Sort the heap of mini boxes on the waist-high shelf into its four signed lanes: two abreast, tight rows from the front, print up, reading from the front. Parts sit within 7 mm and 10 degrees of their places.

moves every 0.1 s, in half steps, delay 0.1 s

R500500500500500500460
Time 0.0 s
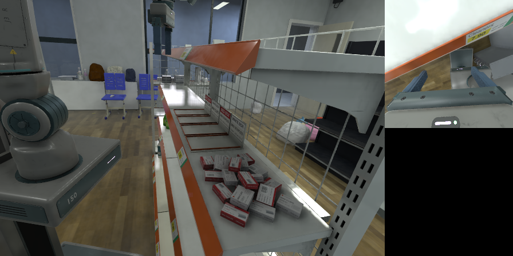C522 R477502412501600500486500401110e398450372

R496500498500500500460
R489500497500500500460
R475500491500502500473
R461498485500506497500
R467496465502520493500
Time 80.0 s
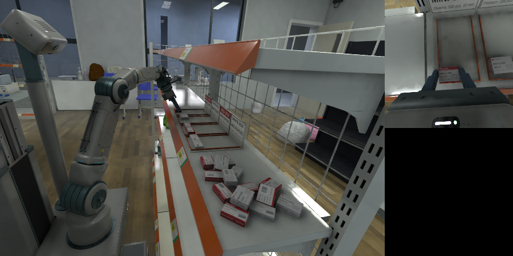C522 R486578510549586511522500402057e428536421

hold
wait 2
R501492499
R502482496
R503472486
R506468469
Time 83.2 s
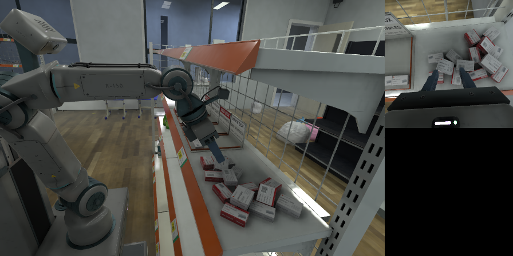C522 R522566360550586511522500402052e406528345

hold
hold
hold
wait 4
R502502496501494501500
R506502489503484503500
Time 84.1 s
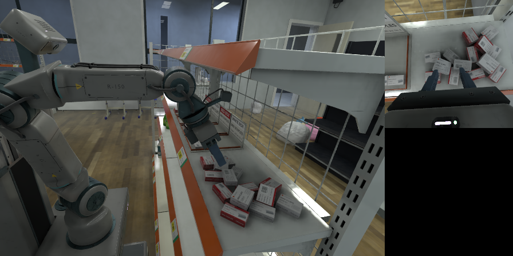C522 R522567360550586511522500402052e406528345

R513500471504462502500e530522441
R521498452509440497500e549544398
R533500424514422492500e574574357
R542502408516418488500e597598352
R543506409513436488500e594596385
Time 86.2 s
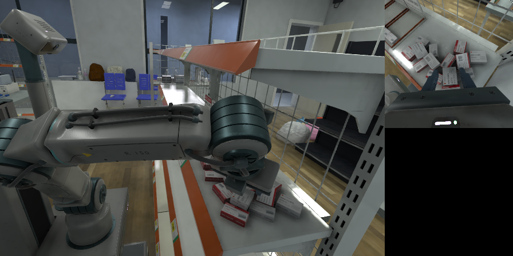C522 R534568333533578553582504444052e431540323

R500500500e512470553
Re513474551
Re515478547
Re516480546
Re516484543
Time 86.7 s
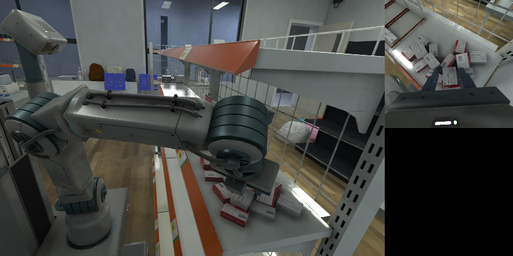C522 R534568333533578553583503444052e433535333

R500500500e518486539
Re518490536
Re515492527
hold
hold
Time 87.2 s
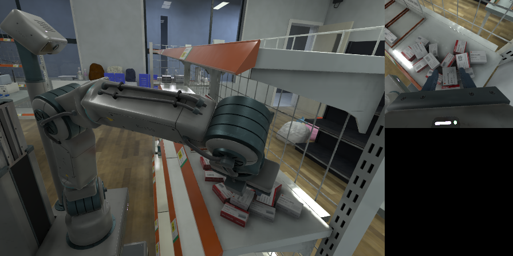C522 R534568333533578553583504444052e437532343

hold
hold
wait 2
R500504500
R500508500
R500516500
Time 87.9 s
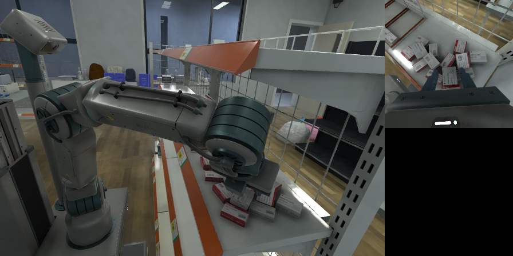C522 R534568333533578553582503444052e437531343

R501524501501502499500e492500491
R501528501e489500488
R499526501e490502490
R499518501e495502491
R500510500e496502493
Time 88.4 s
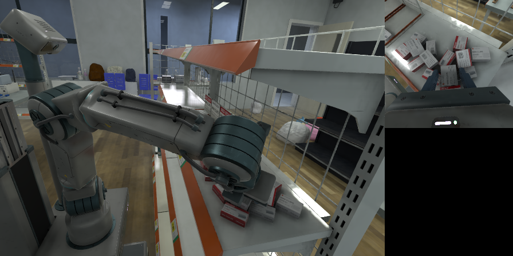C522 R534574333534578553582503443052e435532342

R500504500
hold
hold
hold
R500500500500500500479
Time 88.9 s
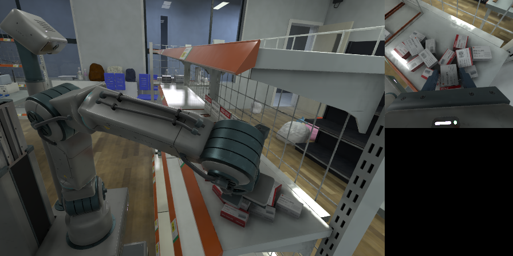C522 R534575333534578553582503443052e435532341

hold
hold
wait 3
R500492500
R500484500e497502494
R500470508499508501500e492498500
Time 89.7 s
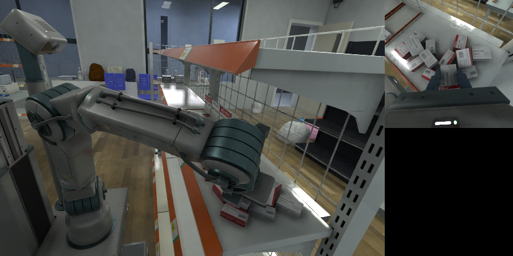C522 R534574333534578553582503443039e435532341

R500464520498520504500e480488517
R498466549498540507500e459472556
R496478573498560510500e447460601
R494484589503572509500e443460643
R497488592507578504500
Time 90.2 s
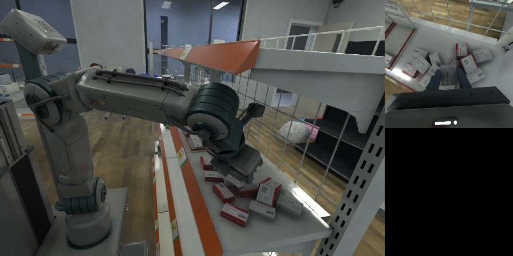C522 R533567344545580539559507419039e427527351

R498492593510582502500e464490703
R495488605514588497500e463514713
R489484610517592495500e463540716
R485494611517594498500e474564705
R486510610513594507500e503588694
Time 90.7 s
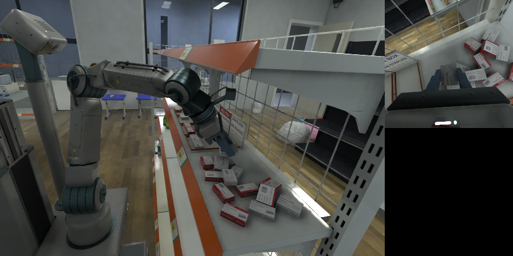C522 R531564373564577502479520404039e416530412

R482526606505596520500
R478534601497596528500
R477538594488596528500
R476532584481590521500
R477526572480576514500
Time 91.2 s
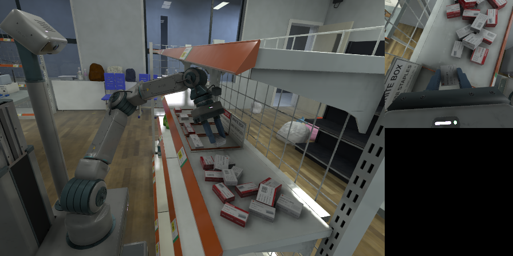C522 R526572399531584455412506452039e432561449

R482516553481556507500
R489508532489534503500
R494504517493518501500
hold
R499498501
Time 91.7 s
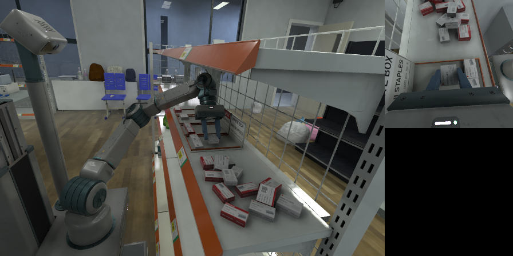C522 R524575407513579440402500479039e440572454

hold
hold
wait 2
Re490482493
Re475454480
Re465434467
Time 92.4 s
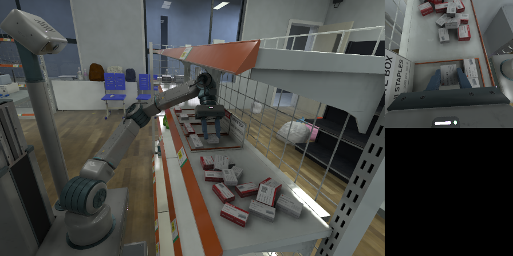C522 R524574407512579440402500479039e440571453

Re466430458
Re471432453
Re476434449
Re481438446
R499500501e487442443
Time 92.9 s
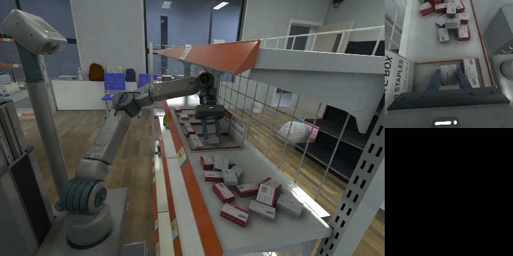C522 R524574407512579440402500480039e432554443

Re493446438
Re499448435
Re504454435
Re507460438
Re511464439
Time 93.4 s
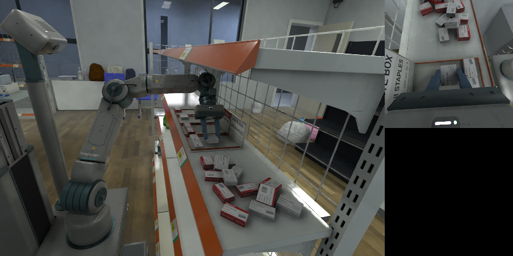C522 R524574407513579440402500479039e431538424

R500500500501500501500e513470441
Re515474444
Re517480448
Re517482451
Re514488459
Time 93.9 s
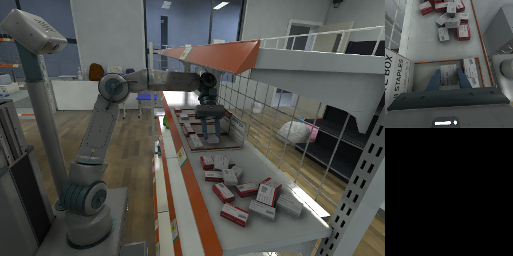C522 R524574407512579440402500479039e434533412

hold
hold
hold
hold
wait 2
R500504497499500499500
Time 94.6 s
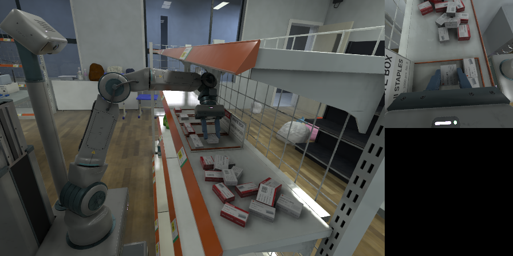C522 R524574407512580441402500479039e436531407

R499510496499502496500
R499514496
R500514500
R500512500
R500508500
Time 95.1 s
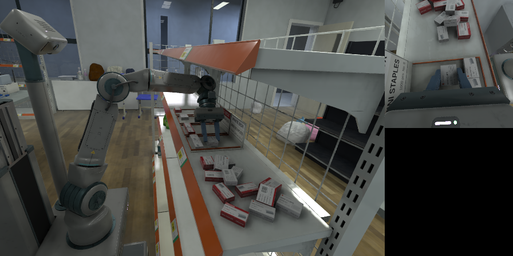C522 R523577407513579440402501480039e435531407

hold
hold
hold
R500500500500500500510
R500500500500500500508
hold
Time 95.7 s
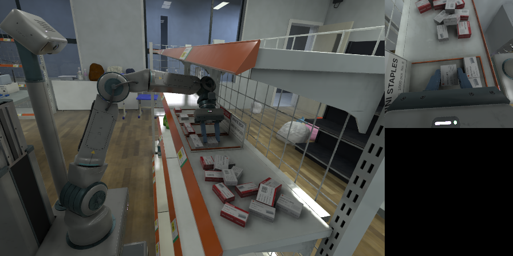C522 R523578407513579440402501480047e435531407

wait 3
R500500500504500502500
R500500500514500503500
R499502501532500508500
R498506504552498511500
R498508504572498517500
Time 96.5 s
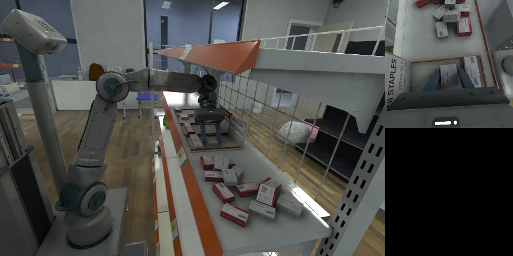C522 R523578407511585449402501480047e435530404

R498506507586500520500
R500502508594500520500
R498500510592500520500
R498498507579500516500
R500498508562500513500
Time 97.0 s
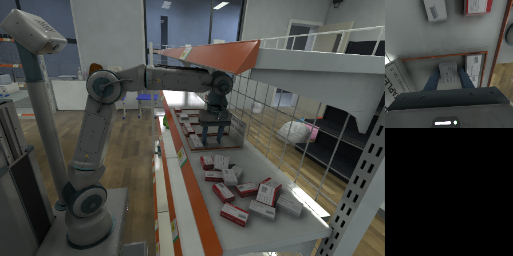C522 R523579409496598518402500480047e438527390

R498496504541500508500
R500498500521500505500
hold
R500500500503500500500
hold
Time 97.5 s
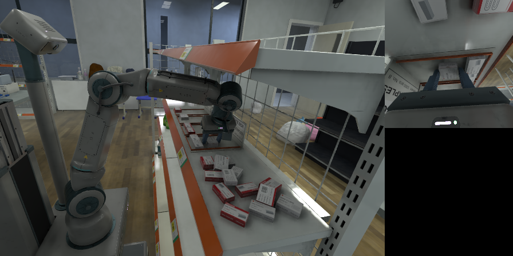C522 R523579410490587548402500479047e441528387

R500500500
hold
hold
hold
R499502501
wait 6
R501498499
R503498497501500501500
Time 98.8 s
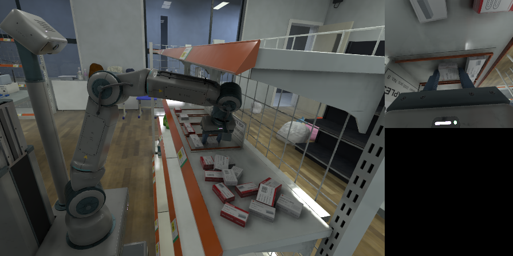C522 R523579410490587549402500479047e441528387

hold
hold
hold
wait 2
R500500500500500500484
hold
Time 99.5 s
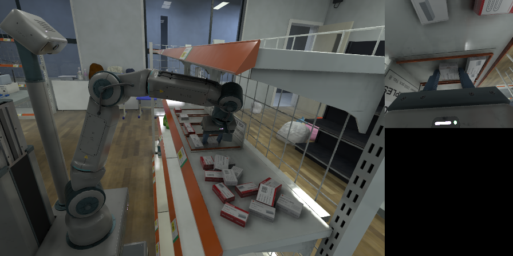C522 R523579410490586549402500479047e441528387

hold
hold
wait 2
R500492500500500500490
R499482501
R493472510
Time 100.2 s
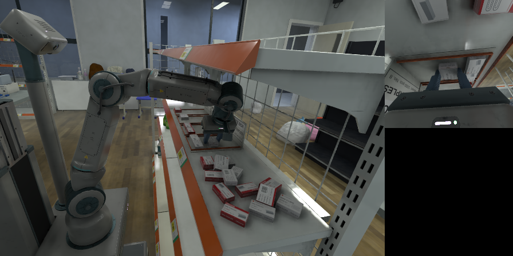C522 R523577410490587549402500479039e441528387

R487466524
R476472550
R467484576
R454492599
R447494612
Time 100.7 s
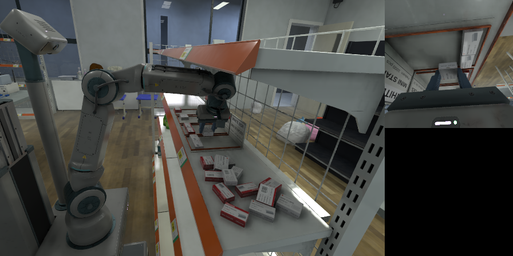C522 R518572422490587549402500479039e437527387

R444496620
R444498620
R445498619
R445496613
R454500597500498500500
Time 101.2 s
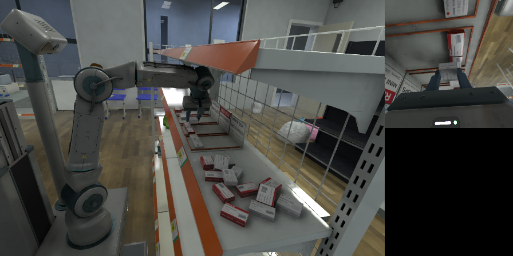C522 R502571455490587549402500479039e429525388

R464506576
R479506548
R488504525
R496500510
hold
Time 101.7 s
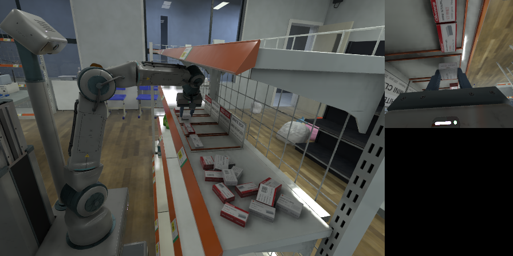C522 R497572467489587549402500479039e429526391

hold
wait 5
R501504499500502500500
R503510497
R503514497
R501516499
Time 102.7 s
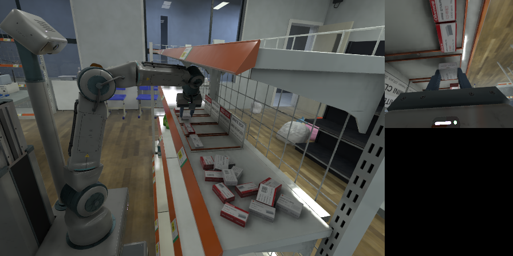C522 R497573467490587549402500479039e429526391

R498516504
R497514508
R498510507
R500508503
R500508500
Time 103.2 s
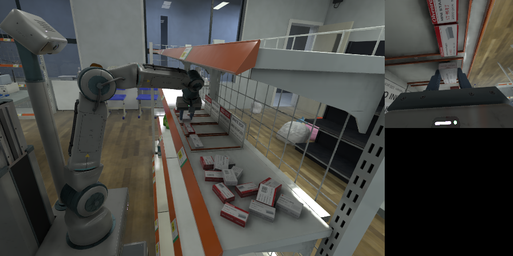C522 R497577468489587549402500479039e429526392

R500508500
R501506499
R500504497
hold
hold
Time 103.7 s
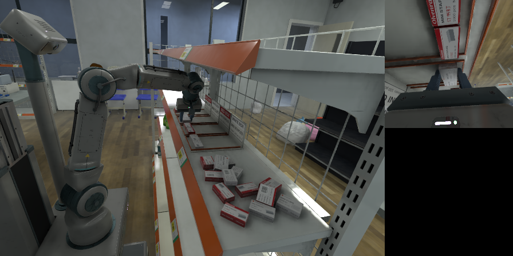C522 R497579468490587549402500479039e429526391

hold
R500500500500500500510
R500500500500500500506
hold
hold
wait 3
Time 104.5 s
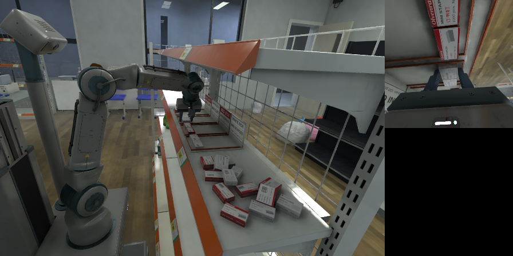C522 R497579468490587549402500479045e429526391

hold
R500492500
R500484497
R505470487502502496500
R512462472502504490500
R521466441500506480500
R532480414498508472500
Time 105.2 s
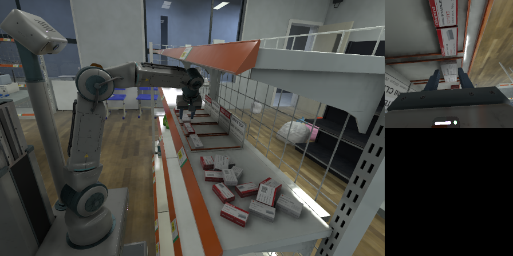C522 R498573465493587550402503481045e428525389

R541484386495512466500
R547486372491514462500
R550484364487516457500e448498411
R548484362484516457500
R548484362483516459500
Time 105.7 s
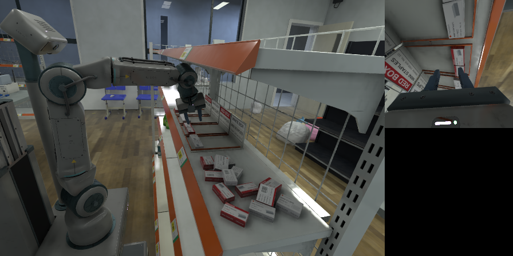C522 R508569437525587544406532490045e416523370

R548482360480518461500
R545482360475518468500
R545482360472520474500
R544484358468520478500e480504491
R543484357464522482500e489502500
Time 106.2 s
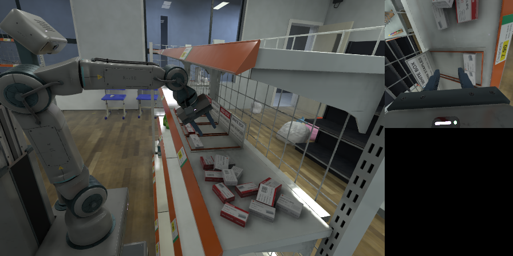C522 R521564397557580519420559494045e404525357

R541486358463522488500
R538490364460522496500
R531510368457524513500
R524530377455526532500
R513534404458526551500
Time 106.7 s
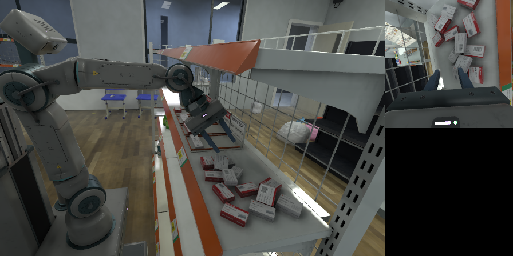C522 R529562365560578485420559489045e407524362

R501526432465524564500
R494516459472522566500
R492510474476518559500
R493506484485512542500
R496504493492508524500
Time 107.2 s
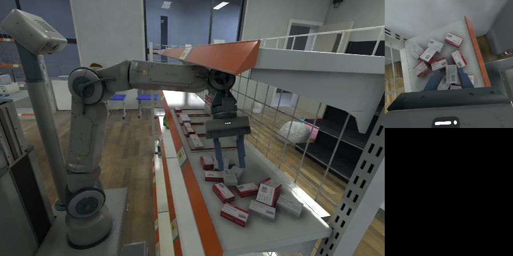C522 R529568348512588453401511495045e435526382

R496500496496504510500
R500500500
hold
hold
R500500500500500500497
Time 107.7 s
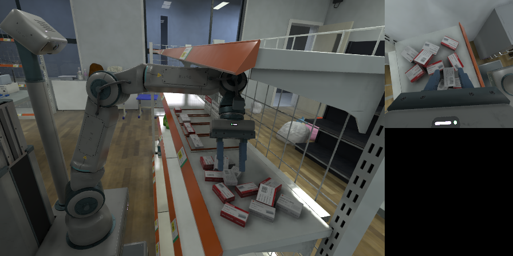C522 R529569347501586449400500498045e441528385

hold
hold
hold
R501506501
R501514501
R501526501
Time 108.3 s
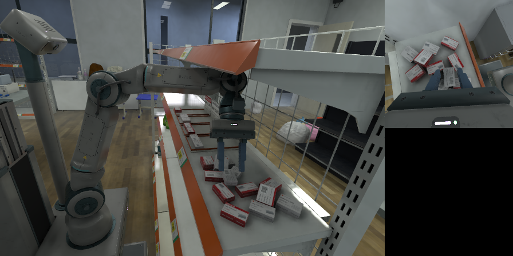C522 R529569347501586449400500498042e441528385

R500532500
R500528500
R500518500501500499500
R500508500
hold
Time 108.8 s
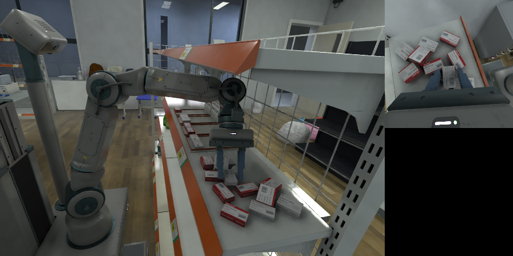C522 R529576348501586450400501498042e441527385

hold
R500500500500500500480
hold
hold
hold
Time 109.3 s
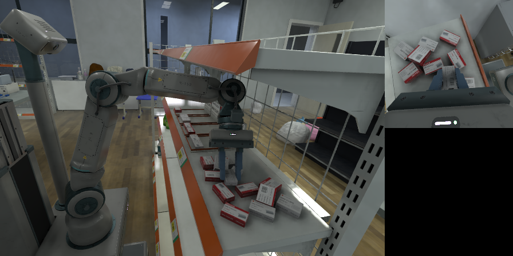C522 R529576348501587450400501498030e441527385

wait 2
R500492500
R501484501501498499500
R505474509507496487500
R511472517518492472500
R519476532531484451500
R529480547541478436500
